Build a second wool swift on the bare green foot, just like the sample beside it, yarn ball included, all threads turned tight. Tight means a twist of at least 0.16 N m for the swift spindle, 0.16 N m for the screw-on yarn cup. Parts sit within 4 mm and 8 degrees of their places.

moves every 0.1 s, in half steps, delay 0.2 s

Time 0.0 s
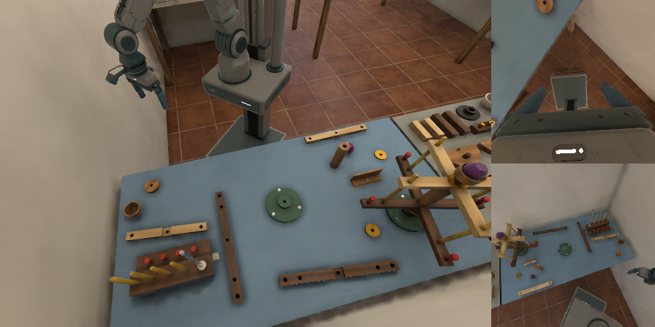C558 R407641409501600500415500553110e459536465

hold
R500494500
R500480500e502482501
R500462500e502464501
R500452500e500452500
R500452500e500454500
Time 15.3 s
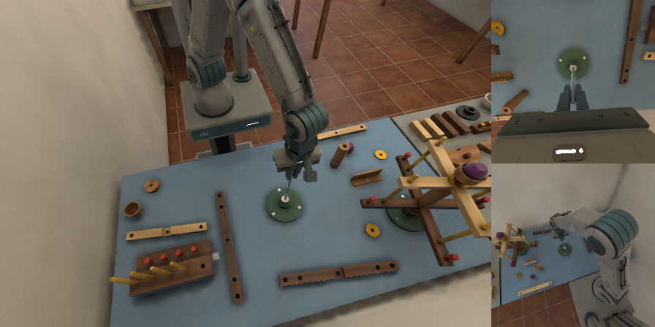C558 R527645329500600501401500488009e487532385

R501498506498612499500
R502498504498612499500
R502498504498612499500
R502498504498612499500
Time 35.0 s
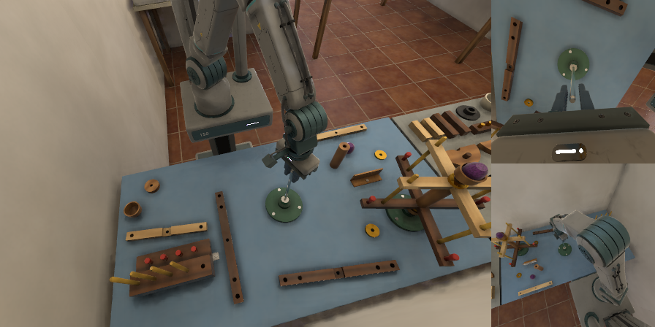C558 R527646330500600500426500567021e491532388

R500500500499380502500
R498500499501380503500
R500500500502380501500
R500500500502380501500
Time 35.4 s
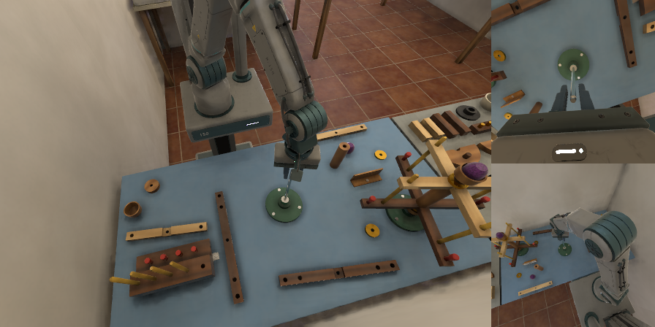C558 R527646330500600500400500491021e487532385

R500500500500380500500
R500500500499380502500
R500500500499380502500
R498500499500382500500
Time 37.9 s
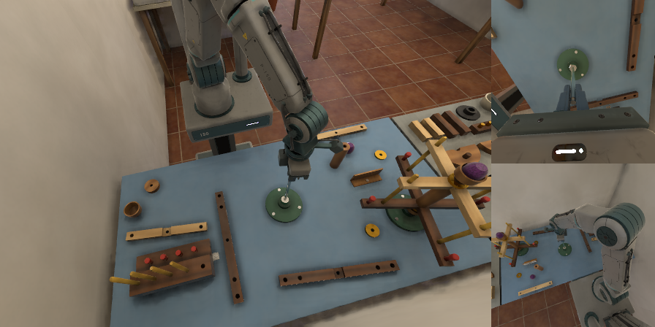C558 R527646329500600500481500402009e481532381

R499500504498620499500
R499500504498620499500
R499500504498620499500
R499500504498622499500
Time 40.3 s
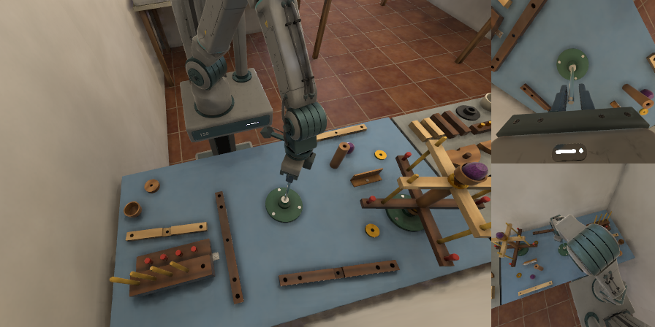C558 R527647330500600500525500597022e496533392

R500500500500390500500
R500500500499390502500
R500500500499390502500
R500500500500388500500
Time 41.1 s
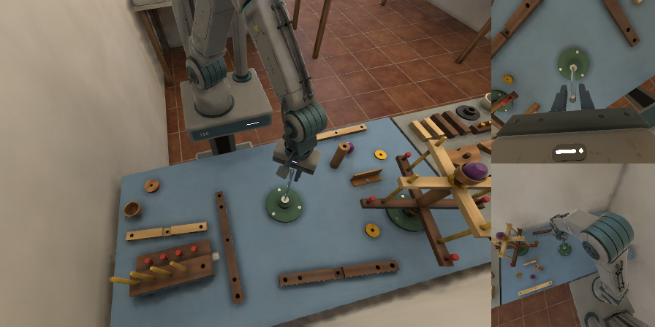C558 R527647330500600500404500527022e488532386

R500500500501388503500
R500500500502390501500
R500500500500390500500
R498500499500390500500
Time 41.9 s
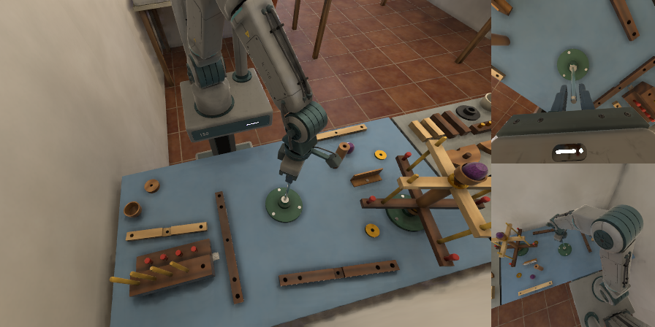C558 R527647329500600500472500404022e480532380

hold
hold
hold
R501500498
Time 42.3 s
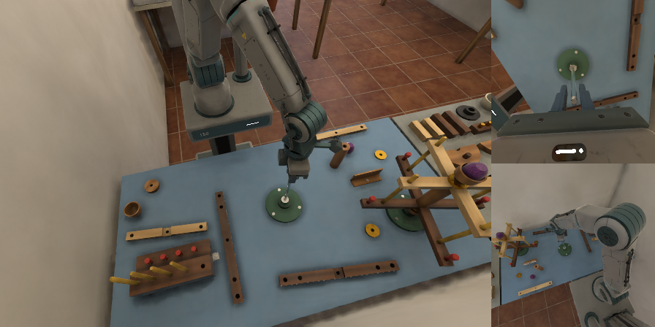C558 R527647330500600500502500400022e479532379

R501500498500500500478
R501500498
hold
R500500500
R500500500500508500500
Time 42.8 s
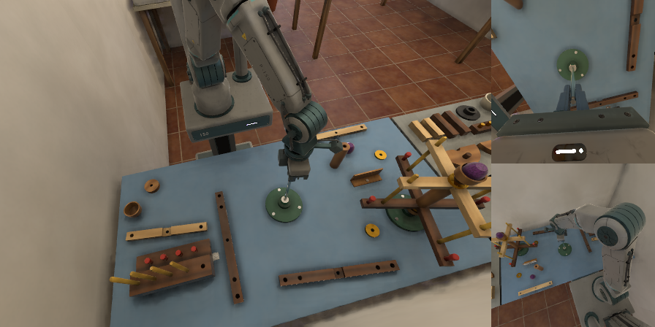C558 R527647329500600500502500400009e479532379

R500500500500544500500
R500500500500586500500
R500500500500610500500
R500500500500614500500
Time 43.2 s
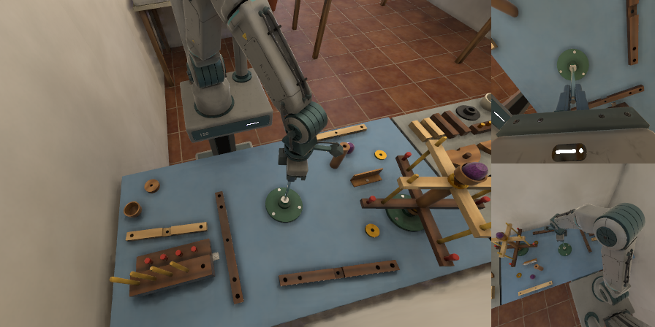C558 R527647329500600500473500404009e481532380

R500500500500614500500
R500500500498614499500
R500500500498614499500
R502500501498614499500
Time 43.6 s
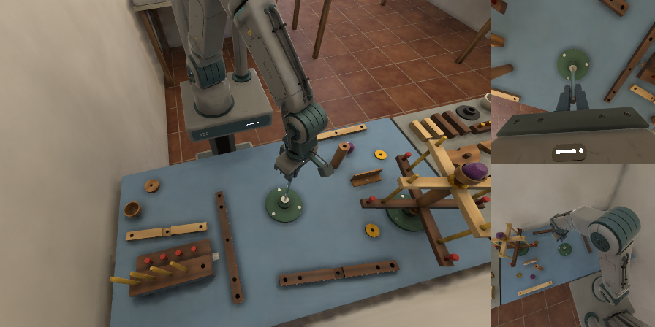C558 R527647329500600500412500452009e485532383

R502500501498614499500
R502500501498614499500
R502500501498614499500
R502500501498614499500
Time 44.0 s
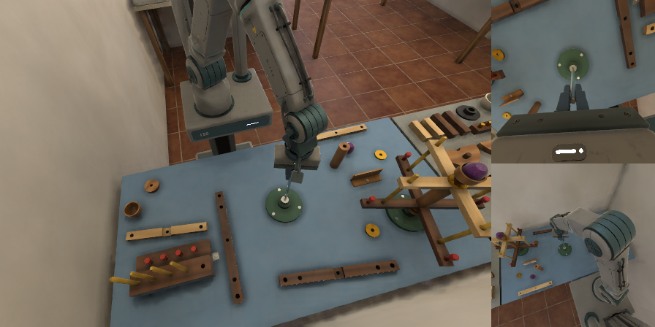C558 R527647329500600500404500529009e489532386

R502500501498614499500
R502500501499614497500
R502500501499614497500
R502500501498610499500
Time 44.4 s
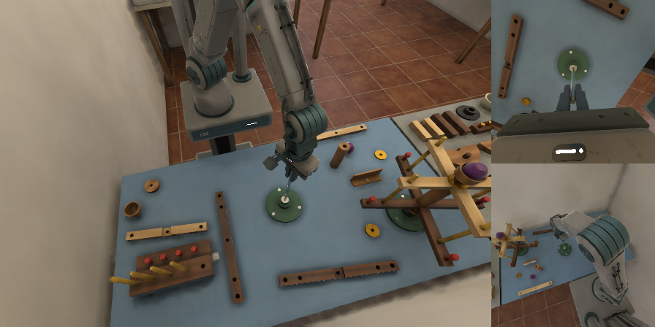C558 R527647329500600500454500589010e493532389

R500500500498586499500
R500500500498560499500
R500500500498534499500
R499500502498520499500
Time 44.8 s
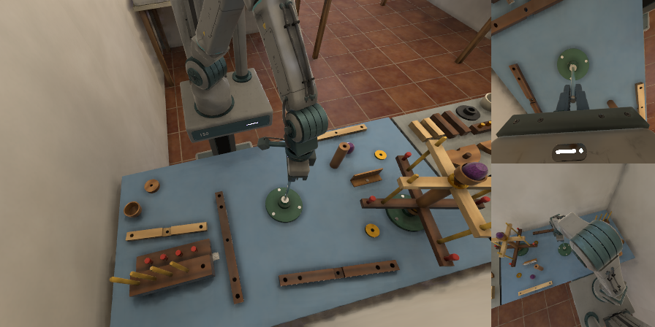C558 R527647329500600500509500600010e496533391

hold
hold
hold
R500500500500500500500
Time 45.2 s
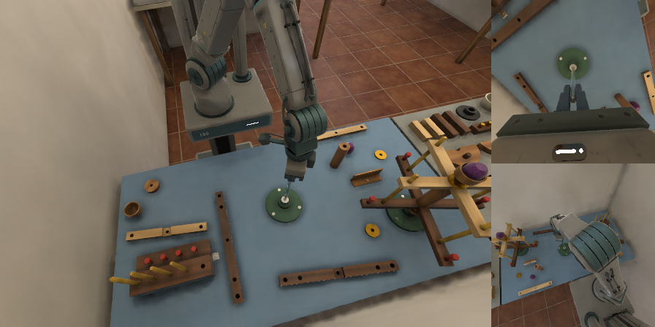C558 R527647329500600500522500598009e497533392

hold
hold
hold
R499500502500500500514
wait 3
R500492500
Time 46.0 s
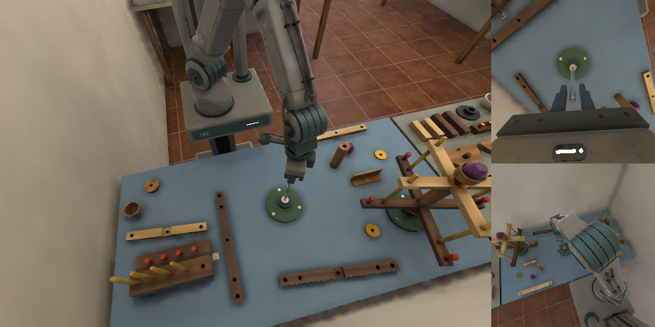C558 R527647329500600500522500598023e497533392

R498472499
R498454499
R497444501
R493448503
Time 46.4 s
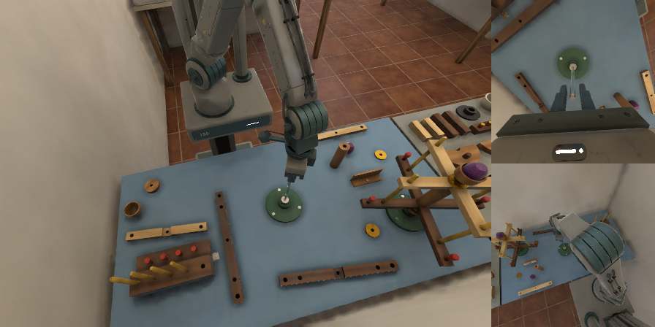C558 R527642329500600500522500598023e495531394

R477468506
R451488509
R419504514
R398510516500500500540
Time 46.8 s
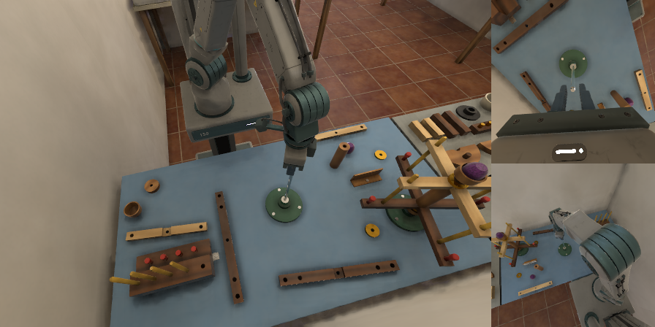C558 R524635330500600500522500598023e491529396

R388520517500500500540
R387528514499502497531
R389536513497508491500
R391540512495514482500
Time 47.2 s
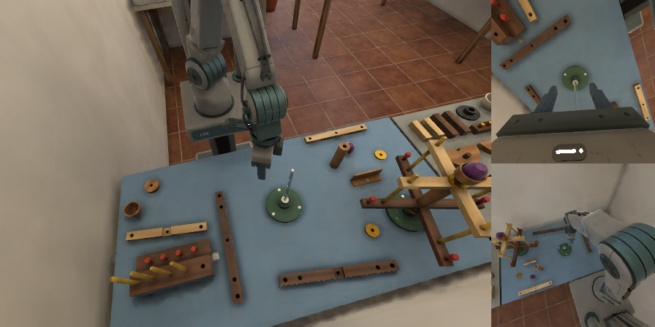C558 R501639333501600500522500597069e480525400

R394544512493518478500
R398550509493518478500
R399552508493518478500
R399554508493518478500
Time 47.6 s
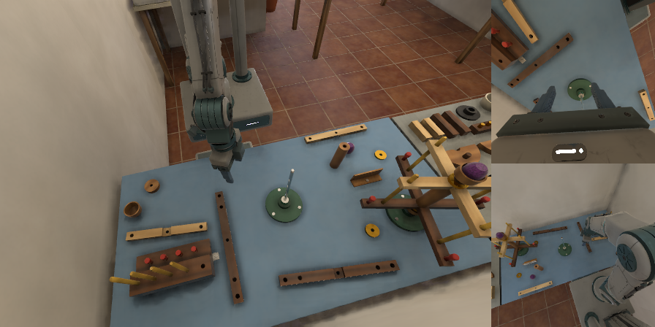C558 R480647336515599495533500594069e471524398

R399556508490518479500
R401558509490516479500
R401558509487516480500
R401558509487516480500
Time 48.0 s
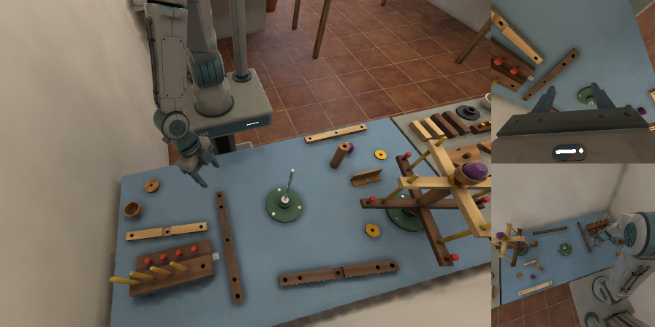C558 R462657337527596487544500590069e465526390

R400558510487518480500
R400558510487518480500
R400560513486518481500
R401558516485516483500
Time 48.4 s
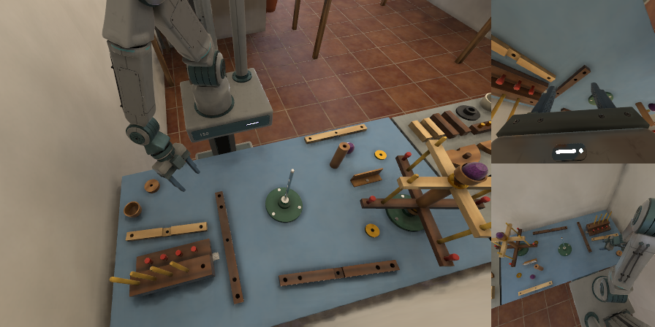C558 R440671340539588474556499583069e445537371

R400556518485516483500
R399554519485518483500
R398552524485518483500
R401548526487516484500
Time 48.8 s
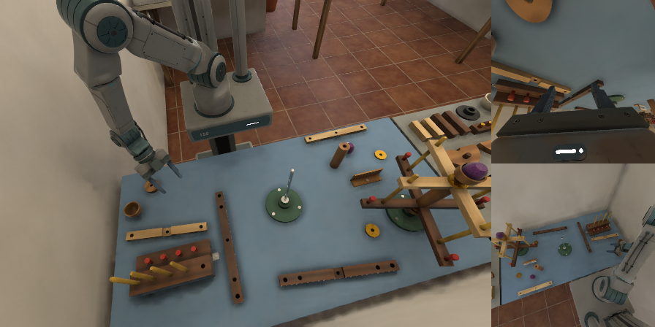C558 R420682343546579460565500576069e422552363

R407542528489512488500
R420534526493508493500
R437526523
R457518517498502499500
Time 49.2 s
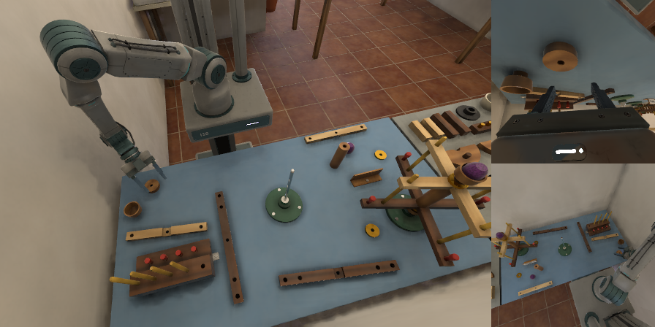C558 R403690348549572451571499570069e406564364

R479510510
hold
hold
hold
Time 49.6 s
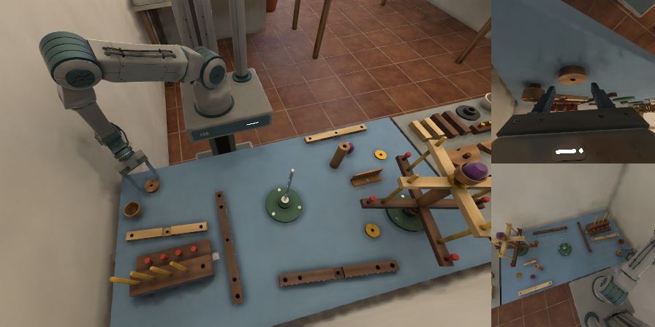C558 R395693351549571449572499569069e398570366

hold
R504512498
R505524496e497520486
R505532496
R501530498
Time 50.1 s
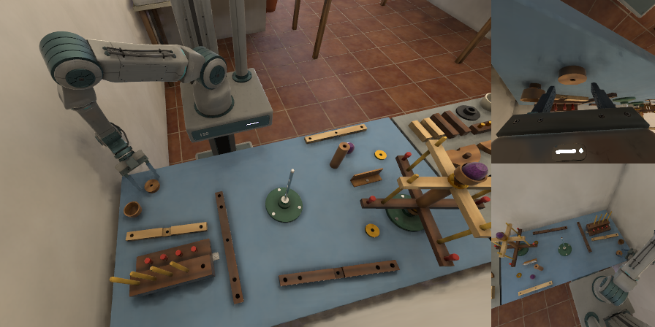C558 R396694350549571449572500569069e398571366

R500520500
R498508499499500502500
hold
R500500500500500500460
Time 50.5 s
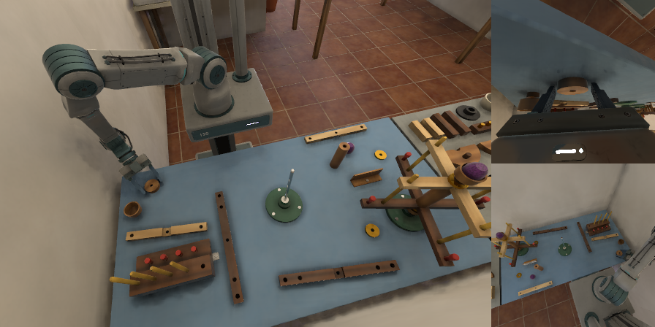C558 R396700350549571449572500569069e396576364

R500502500500500500460
R500502500500500500460
R500500500500500500490
R501500498500500500490
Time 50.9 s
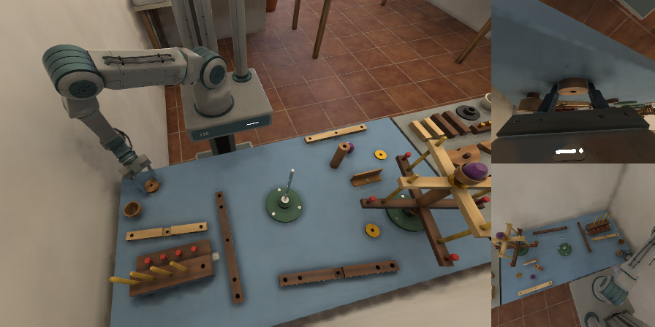C558 R396700350549571449572500569054e396576364

R501500498499500502490
hold
hold
hold
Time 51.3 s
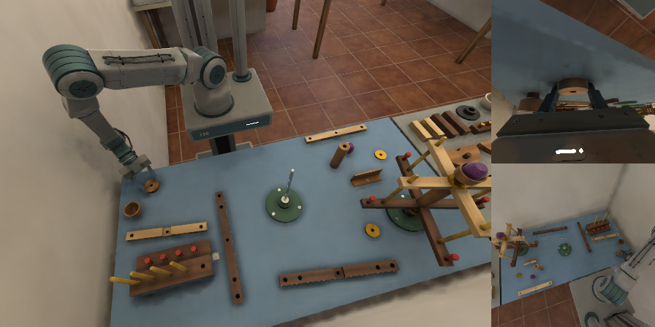C558 R396700350549571449572500569054e396576364

hold
R508490498
R519476496
R545462489500492500500
R570454484500484500500
R590450480500476500500
